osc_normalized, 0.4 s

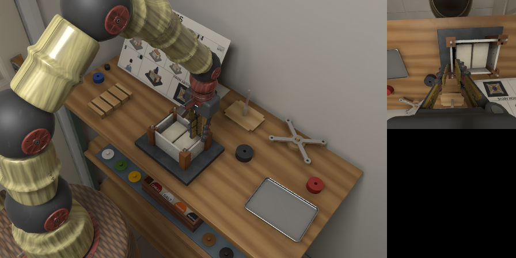R 529 -2 129, 0 0 -100, -2 100 0, 21. Base. Camera -51 -472 1081, 47 41 -78, 68 -73 3

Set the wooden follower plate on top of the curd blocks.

[0.562, 0.003, 0.206, 0.000, 0.000, 0.000, 0.39, 0.000, 0.000, 0.000]
